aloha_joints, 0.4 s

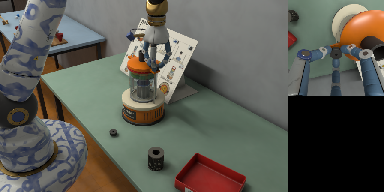R joints -4 23 10 87 -5 70 -33, 531 100 252, 0 0 -100, 66 75 0, 23, tips 0 -20 146, 18 9 146, -17 10 146. Torso joints 464. Base. Camera 85 -644 665, 40 75 -53, 88 -47 0
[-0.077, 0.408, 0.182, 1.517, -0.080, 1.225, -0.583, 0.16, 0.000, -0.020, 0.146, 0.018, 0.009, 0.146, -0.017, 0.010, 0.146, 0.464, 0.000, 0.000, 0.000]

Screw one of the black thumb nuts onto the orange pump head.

[-0.203, 0.398, 0.010, 1.523, -0.006, 1.218, 0.328, 0.06, 0.000, -0.010, 0.142, 0.004, 0.005, 0.140, -0.005, 0.001, 0.140, 0.464, 0.000, 0.000, 0.000]
